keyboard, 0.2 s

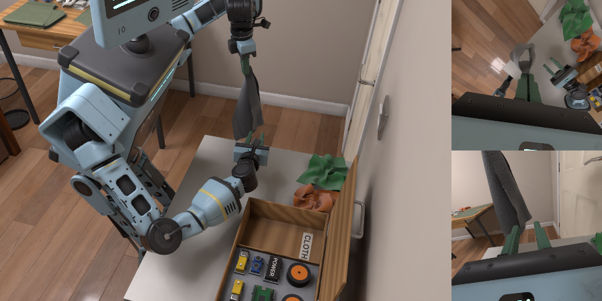R 87 941 1064, 22 6 97, 98 -1 -22, 30. L 51 742 1166, 9 100 1, 28 -1 -96, 2. Base. Camera 1096, -1 69 73, 100 2 0

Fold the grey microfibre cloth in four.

R> a1 f3 w3 e1 x1 L> a1 w1 q5 x2
